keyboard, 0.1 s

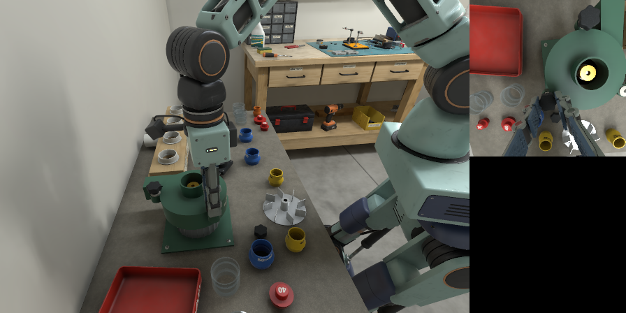R -52 356 358, 0 100 0, -29 0 96, 29. Base. Camera 505, -1 57 82, 100 2 0

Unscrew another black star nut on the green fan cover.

> x29
